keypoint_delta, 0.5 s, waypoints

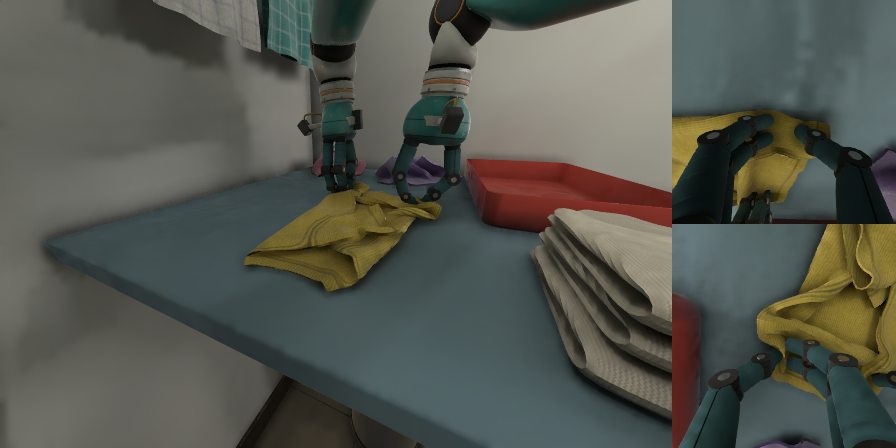R 137 106 355, -7 100 1, -99 -7 12, 2, tips 0 -10 146, 12 9 146, -12 9 146. L 18 105 439, 10 99 -4, 41 -1 91, 22, tips 0 20 145, 12 -19 146, -12 -19 147. Base. Head 17 23. Camera 125, 0 39 92, 100 0 0

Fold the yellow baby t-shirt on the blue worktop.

R498502501497499500506500499t500503500i500491501m500492501 L500501500502501505498501496t500501500i500499501m500500500
